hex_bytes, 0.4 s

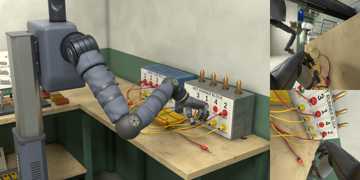R 277 590 1414, 30 86 -41, 80 0 60, 7, tips 18 31 107, 18 63 108, 7 43 74, -10 40 66, -21 39 59. L -106 617 1958, 65 76 -9, 12 1 99, 8, tips 17 -31 106, 18 -63 108, 7 -44 74, -10 -40 66, -22 -39 60. Base. Camera 1542, 0 29 96, 100 0 0

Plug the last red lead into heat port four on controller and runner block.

90282BA5C9817E9AB4EB680080080080080080080080080080080080080080080083E88B9C481A7E583BEB2800800800800800800800800800800800800800800800800800800
